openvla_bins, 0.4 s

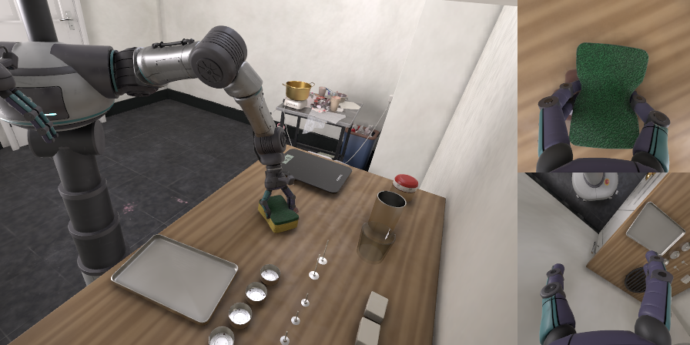R -335 -50 385, -8 84 53, 97 -6 23, 83, tips 0 -50 96, 8 49 97, -8 49 97. L 50 94 697, 13 98 14, -89 18 -41, 45, tips 0 30 96, 8 -26 97, -8 -26 97. Camera 467, 8 -84 -53

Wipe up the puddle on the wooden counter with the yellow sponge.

128 128 128 128 128 128 255 128 128 128 128 128 128 128 128 128 133 127 130 128 128 128 92 128 128 128 128 128 128 128 128 128
